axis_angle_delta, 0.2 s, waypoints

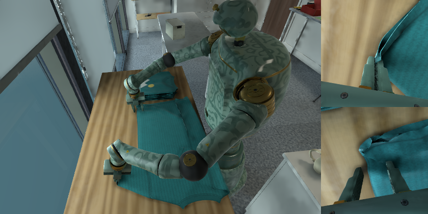R 550 -153 818, -5 0 -100, -99 -10 5, 43. L 619 312 831, 24 3 -97, -97 -9 -24, 3. Base. Camera 399 704 1617, 1 -74 -68, -100 3 -4

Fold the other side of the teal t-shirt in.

right position: 0.0 0.0 -0.2
left position: 0.0 0.0 0.0; gripper: 0.5
